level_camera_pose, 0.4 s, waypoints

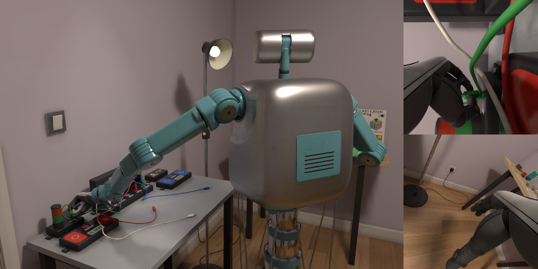R 500 669 1599, 0 100 0, -38 0 92, 96, tips 15 -12 123, 21 106 124, 4 106 125. L -542 614 1188, -67 64 -38, 63 22 -74, 1, tips 15 -35 106, 18 -57 109, 7 -45 62. Base. Camera 657, 0 23 97, 100 1 0
R625667650500600500462500592096t500500500i500500500m500500500 L365653547433564462563522426001t500500500i500500500m500500500 B500500500

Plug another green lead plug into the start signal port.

L365656547433564462563522426000t505476483i506524480
